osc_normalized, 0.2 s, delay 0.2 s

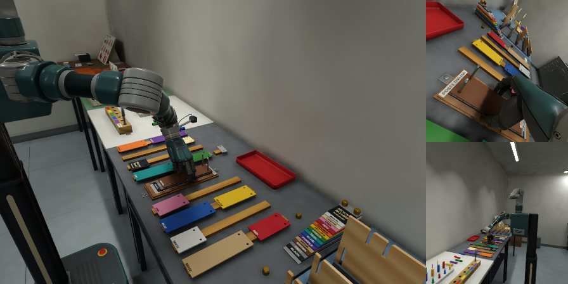R 459 -296 33, 0 -2 -100, -1 -100 2, 56, tips 15 11 125, 24 82 126, 6 82 126, -10 40 64, -22 39 58. Base. Camera 119 -1028 598, 47 75 -47, 85 -53 0

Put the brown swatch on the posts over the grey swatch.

[0.000, 0.000, 0.000, 0.000, 0.000, 0.000, -0.29, 0.000, 0.000, 0.000, 0.000, 0.007, 0.000, 0.000, 0.007, 0.000, 0.001, -0.001, 0.011, 0.000, 0.000, 0.000, 0.000, 0.000, 0.000]
